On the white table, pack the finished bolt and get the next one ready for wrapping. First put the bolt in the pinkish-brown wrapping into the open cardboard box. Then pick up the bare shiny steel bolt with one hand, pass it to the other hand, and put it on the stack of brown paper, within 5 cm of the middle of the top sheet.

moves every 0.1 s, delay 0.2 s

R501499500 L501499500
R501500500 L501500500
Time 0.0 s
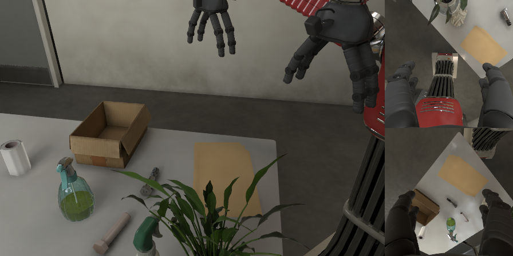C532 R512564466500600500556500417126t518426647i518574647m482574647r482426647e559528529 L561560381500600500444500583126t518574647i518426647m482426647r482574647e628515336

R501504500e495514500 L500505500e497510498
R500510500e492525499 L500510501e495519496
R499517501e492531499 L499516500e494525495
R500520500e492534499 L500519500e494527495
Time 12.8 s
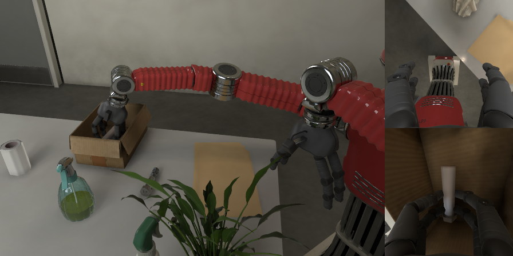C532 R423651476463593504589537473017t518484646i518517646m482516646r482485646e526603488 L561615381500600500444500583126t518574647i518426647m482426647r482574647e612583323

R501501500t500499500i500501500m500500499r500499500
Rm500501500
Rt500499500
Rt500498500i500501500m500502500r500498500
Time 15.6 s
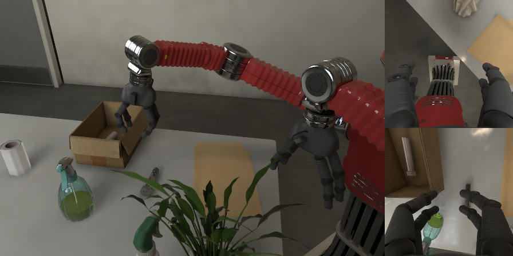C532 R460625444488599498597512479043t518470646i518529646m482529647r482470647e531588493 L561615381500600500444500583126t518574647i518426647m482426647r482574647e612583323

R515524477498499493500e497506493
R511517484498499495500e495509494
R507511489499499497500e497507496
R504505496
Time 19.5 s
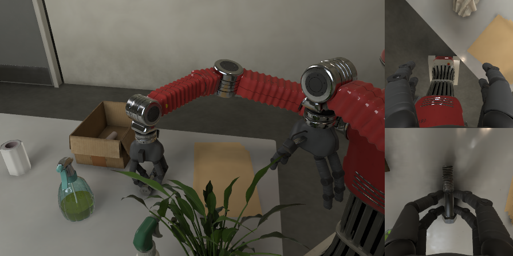C532 R467655427499600494598500480014t518485646i518515646m482515646r482485646e527597487 L561615382499600501444499583126t518571647i518429647m482429647r482571647e612582322

R513471501496503491500 L496497511510498508500t500491500i500510500m500510500r500490500e506504489
R518479500495503488500 L495497512511498509500t500493500i500510500m500510500r500490500e505511486
R521483501493504486500 L495497513512498511500t500495500i500511500m500511500r500489500e505513485
R524483500492504484500 L495497514512498511500t500495500i500511500m500511500r500489500
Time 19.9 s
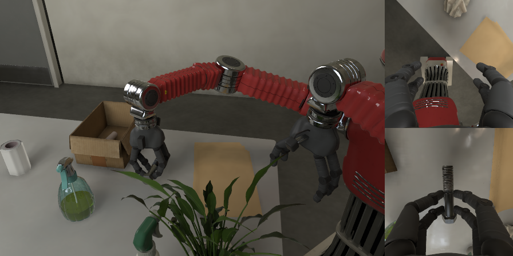C532 R471644427508599490597490477014t518485646i518515646m482515646r482485646e527595487 L559614386489599513443483580101t518559647i518441647m482441647r482559647e615583318

R525485501492505483500 L495497514512498511500t500494500i500511500m500511500r500489500e502519486
R524485500492505483500 L494498514512498511500t500493500i500511500m500511500r500489500
R525485500492505483500 L495497514512498511500t500492500i500511500m500511500r500489500
R525484500492504483500 L495496514512498511500t500491500i500511500m500511500r500488500
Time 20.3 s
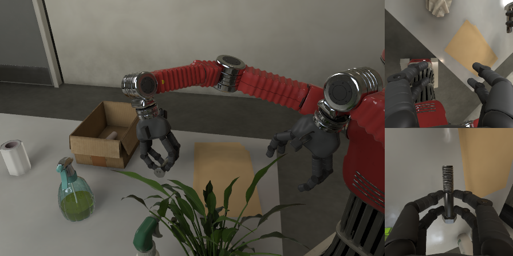C532 R481638426529593477590465474014t518485646i518515646m482515646r482485646e528596490 L556613392473592529445461574081t518552647i518455647m482455647r482545647e617590313

R525484501492504483500 L495497514513499510500t500491500i500512500m500512500r500488500
R524485501492505483500 L495498513512499510500t500492500i500511500m500511500r500490500
R525485501491505483500 L495498513512498511500t500491500i500505500m500505500r500495500
R525485500491505483500e504505518 L495498514512498511500t500490500i500504500m500504500r500496500
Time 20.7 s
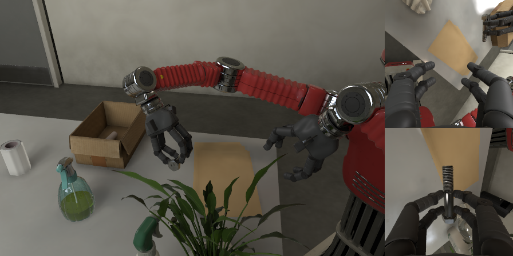C532 R492632426549580464576441474014t518485646i518515646m482515646r482485646e529599496 L553612398459580544451440563056t518541647i518468647m482468647r482531647e618597308

R525485500492505483500e506506518 L495498514512498511500
R526485500492504483500 L494498514512498511500t500493498i500513497m500513497r500487497
R525486500492504483500 L494498514512498510500t500498500i500501500m500501500r500499500
R525486500491505483500 L495498514512498510500t500498500i500500499m500500499r500500499
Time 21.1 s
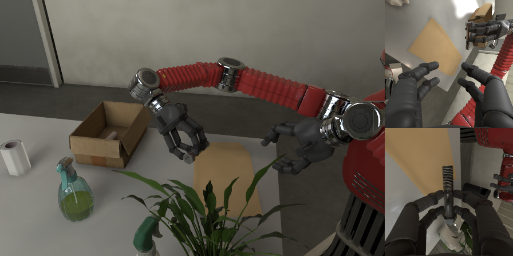C532 R504626425563560451557421477014t518485646i518515646m482515646r482485646e531603504 L550612404446564555460423550040t518530647i518474647m482474647r482526647e619605305

R526485500491505483500 L495498514512498511500i500494501m500494501r500506501
R526485501492505483500 L494499515512499511500
R526486500492505483500 L493500514512499511500t500499500
R525487500492504484500 L492499512512498510500
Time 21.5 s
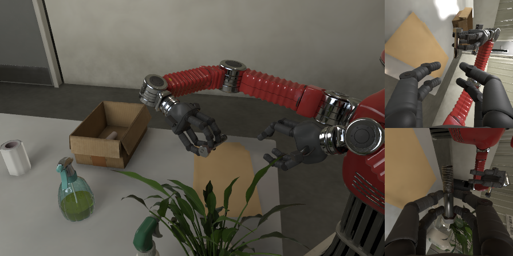C532 R515619424572536440535407485014t518485646i518515646m482515646r482485646e535608514 L547611411436544563472410534036t518527647i518475646m482475646r482525646e618615305

R524487500492504485500 L493499511511498509500
R521488500493504487500 L494499509509498508500
R515491500495503490500 L496499506506499506500
R510494500497502494500 L498499504503500504500
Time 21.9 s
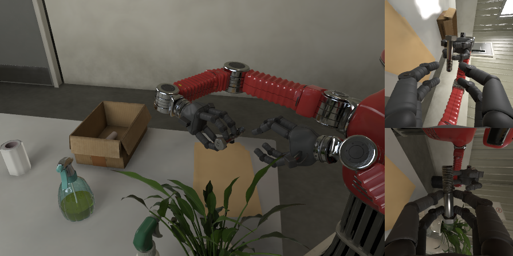C532 R525614424573512433511401494014t518485646i518515646m482515646r482485646e540612522 L543610416430524567484403518037t518526646i518474647m482474647r482526647e616629308

Le501504501
R502498501499500499500
hold
L500500500
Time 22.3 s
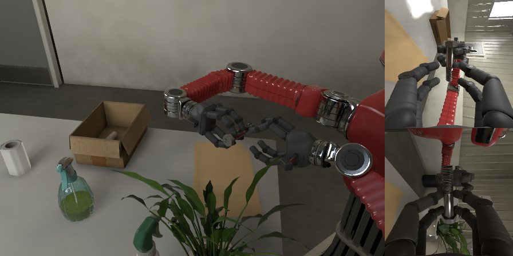C532 R528612424572504430504400498014t518485646i518515646m482515646r482485646e542613524 L542610417429518568489402514037t518526646i518474647m482474647r482526647e616632309

hold
hold
hold
hold
L502498501
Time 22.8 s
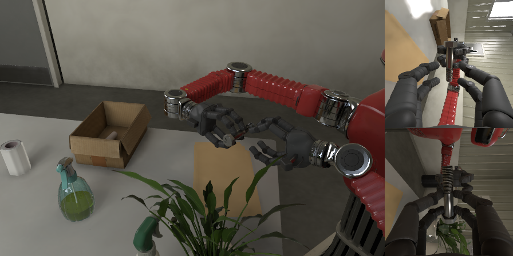C532 R528612424572503431503400499014t518485646i518515646m482515646r482485646e542613524 L542611417429518568489402514037t518526646i518474647m482474647r482526647e616632309

R502499501 L502497501
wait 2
R500498500
hold
L498499502
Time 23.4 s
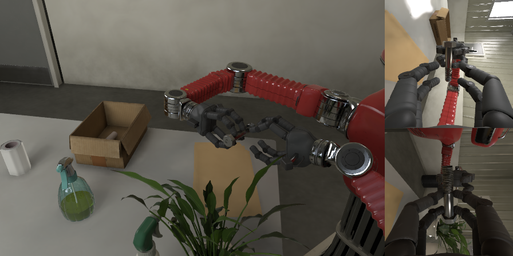C532 R528612424572503431503400499014t518485646i518515646m482515646r482485646e542613524 L542610417429518568489402514037t518526646i518474647m482474647r482526647e616632309

L494500506
L490502511500501500500
L485503516500502500500e489498512
L484503516e488498513
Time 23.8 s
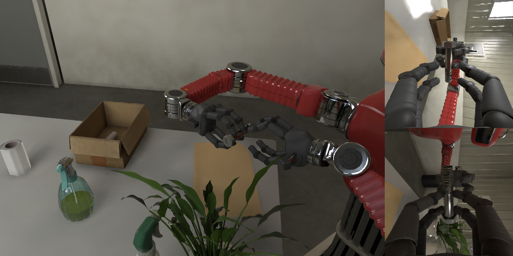C532 R528612424572503431503400499014t518485646i518515646m482515646r482485646e542613524 L540611419429518568488402514037t518526646i518474647m482474647r482526647e614632311

L488502513e490500512
L492501509t500497500i500503500m500503500r500497500
Lt500493500i500507500m500507500r500493500
L500498502t500491500i500510500m500510500r500490500
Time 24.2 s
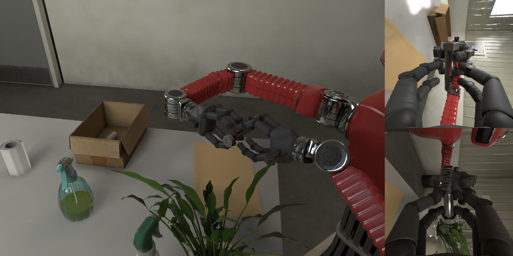C532 R528613424572503431503400498014t518485646i518515646m482515646r482485646e542613524 L534613425430518569489402514037t518526646i518474647m482474647r482526647e610631316

Lt500490500i500511500m500511500r500489500
Lt500498499i500504499m500504499r500496499
Lt500492497i500512496m500512496r500488496
Lt500485493i500521490m500521490r500479490
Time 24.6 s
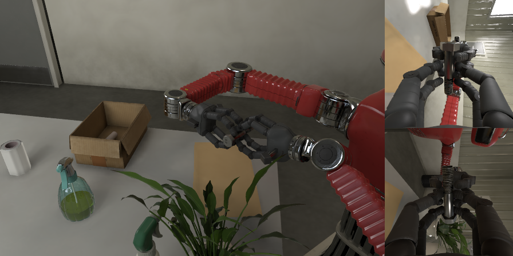C532 R528612424572503431503400499014t518485646i518514645m482515646r482485646e542613524 L533612425430518569489402514017t518516647i518483647m482483647r482517647e609631317

Lt500481492i500526487m500526487r500474487
R501498501
hold
Lt500483492
Rt500508497i500490496m500489496r500512495
Rt500501500i500499500m500499500r500501500
R500498502t500499500i500501500m500501500r500499500
hold
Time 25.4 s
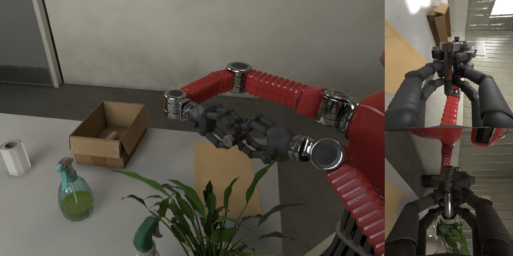C532 R528612424572503431503400499016t518484646i518515646m482515646r482484646e542613524 L533613425430518569489402514014t518515646i518485646m482485646r482515645e609631317

Rt500500499i500501499m500501499r500500499
Rt500500499i500501500m500501500
R498498503t500496499i500505500m500505500r500496499 L503498498
R494498506t500491500i500509501m500509501r500491500 L507497495
R487498513 L509497493499500499500
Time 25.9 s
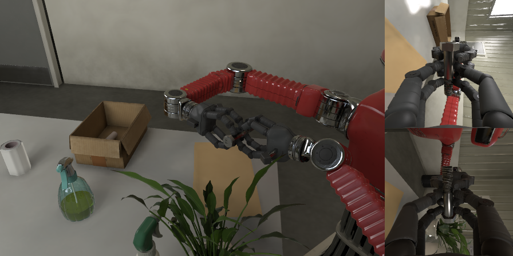C532 R528612424572503431503400499019t518481646i518517646m482517646r482481646e542613524 L533613425430518569489402514014t518514645i518485646m482485646r482515645e610632316

R478498522t500496501i500506501m500506501r500495501 L509499494497501498500
R472497528m500503500 L505504497494501495500
R470497530 L500509502490501492500
R474497526 L497513506488501490500
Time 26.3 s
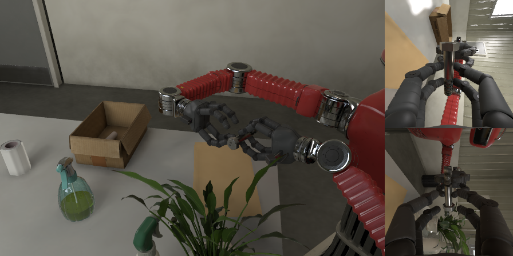C532 R521612431572503430503400498036t518473646i518525647m482525647r482473647e541613524 L536613422431521569486402517014t518514645i518485646m482485646r482515645e611628313

R482498518 L496515508487501488500e490467511
R491498509 L495515508486501487500e489467514
R498498504 L495515508486501488500e488472518
R500498501 L495516508486501488500
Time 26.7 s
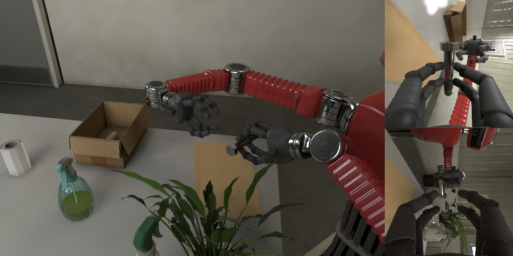C532 R511612440572503431503400499037t518473647i518526647m482526646r482473647e540613521 L535620424437544564471410534014t518514645i518485646m482485646r482515645e607615318

L495516507487501488500
L496516508487502488500
L495516508486502487500
L495516508486501487500
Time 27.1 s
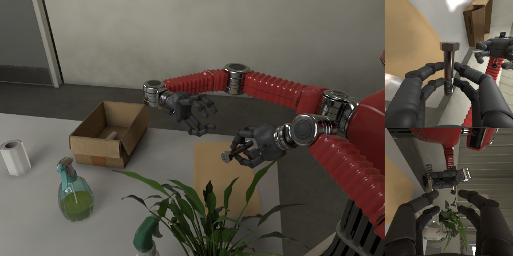C532 R510611441572503431503400499037t518473647i518526647m482526646r482473647e540613521 L532629427448566554457425551014t518514645i518485646m482485646r482515645e602607328

L495516508486501488500
L496515508487501489500
L496512507489501491500
L497514505491501493500
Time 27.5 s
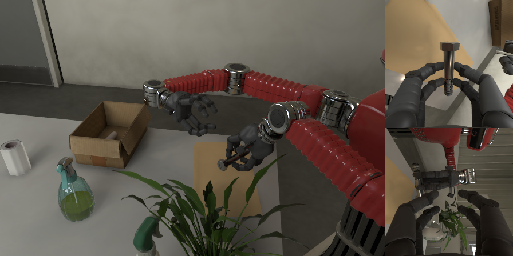C532 R510611441572503431503400499037t518473647i518526647m482526646r482473647e540613521 L530638430464585540446447565014t518514645i518485646m482485646r482515645e596602342

L499518503494500496500
L500521502497500498500
L501521501
L501518501
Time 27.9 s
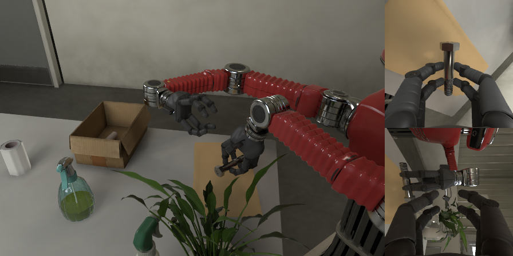C532 R510611441572503431503400499037t518473647i518526647m482526646r482473647e540613521 L529646432473591530442460571014t518514645i518485646m482485646r482515645e594603350

L501514500
L501507500t500492497i500513495m500513495r500487495
L501501500t500501500i500501500m500501500r500499500
L501497500i500499500m500499500r500501500
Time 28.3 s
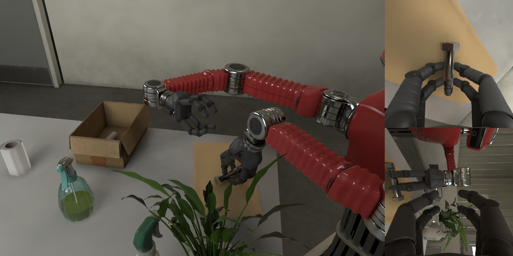C532 R510611441572503431503400498037t518473647i518526647m482526646r482473647e540613521 L529654432473592530443460571014t518515645i518485646m482485646r482515645e594607349

hold
Lt500500499i500500499m500500499r500500499
Lt500504500i500496500m500496500r500504500
Lt500507501i500493501m500493501r500507501
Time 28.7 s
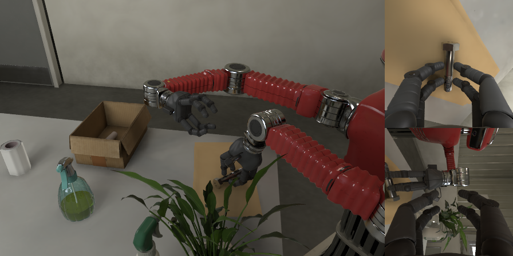C532 R510611441572503431503400499037t518473647i518526647m482526646r482473647e540613521 L529654432473592530443460571016t518516646i518483646m482483646r482516646e594607349

Lt500507501i500493501r500507501
Li500495501r500505501
L501496500i500498500m500498500
L502490499
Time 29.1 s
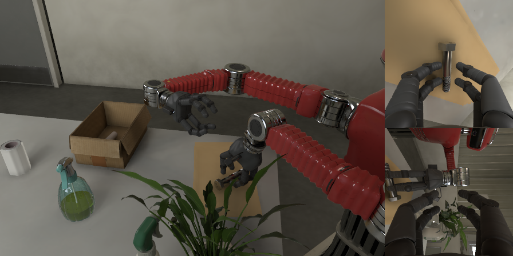C532 R510611441572503431503400499037t518473647i518526647m482526646r482473647e540613521 L529654432473592530443460571030t518523646i518477647m482477647r482522646e594607349

L504479497m500499500r500501500
L505466496t500501500
L506457495
L507456494
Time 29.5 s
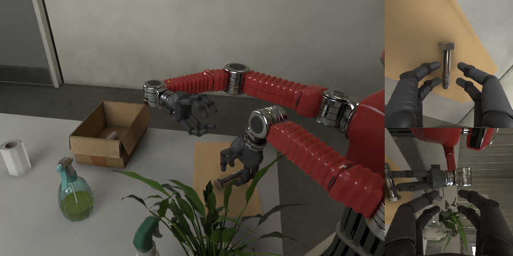C532 R510611441572503431503400499037t518473647i518526647m482526646r482473647e540613521 L530648431473592530443460571032t518524646i518476647m482476647r482524647e595603348

L506463494
L504474496
L502484499
hold
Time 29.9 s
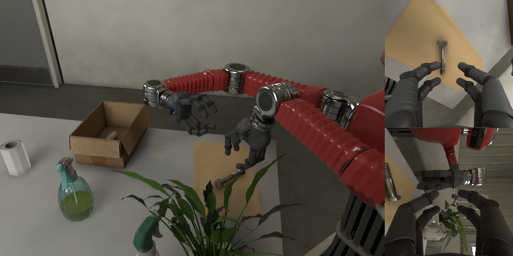C532 R510611441572503431503400499037t518473647i518526647m482526646r482473647e540613521 L532632429473592530443460571033t518525646i518476647m482476647r482524647e596595347

hold
hold
hold
hold
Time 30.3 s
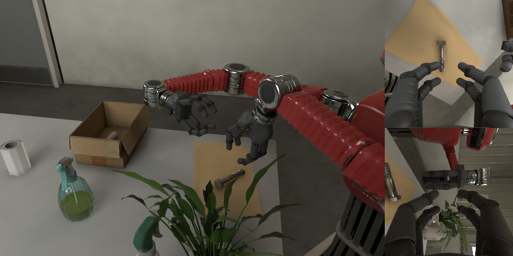C532 R510611441572503431503400499037t518473647i518526647m482526646r482473647e540613521 L533629428473592530443460571033t518525646i518476647m482476647r482524647e597594347

hold
hold
hold
hold
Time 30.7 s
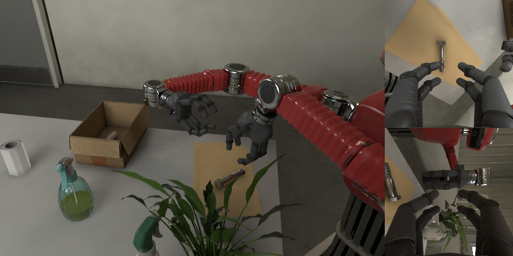C532 R510611441572503431503400499037t518473647i518526647m482526646r482473647e540613521 L533629428473592530443460571033t518525646i518476647m482476647r482524647e597594347

hold
hold
hold
hold
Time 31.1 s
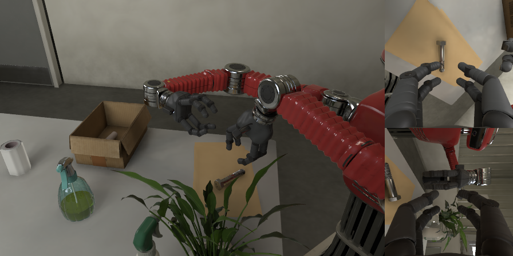C532 R510611441572503431503400499037t518473647i518526647m482526646r482473647e540613521 L533629428473592530443460571033t518525646i518476647m482476647r482524647e597594347

done
